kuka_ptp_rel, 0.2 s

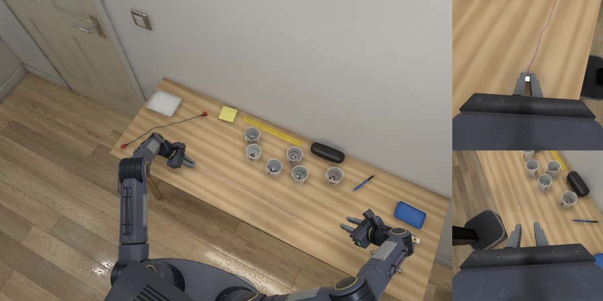R joints 47 26 5 83 22 68 66, 450 -440 242, 31 53 -79, 87 -50 0, 26. L joints 13 71 -18 59 41 61 51, 597 234 18, 7 -61 -79, -99 -10 0, 9. Torso joints 586. Camera 60 -153 1502, 39 15 -91, 29 -96 -4

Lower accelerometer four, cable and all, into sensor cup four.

L: PTP_REL {A1 -0.31, A2 -2.46, A3 0.32, A4 0.21, A5 0.07, A6 2.35, A7 1.52}
L: GRIP(6.1)
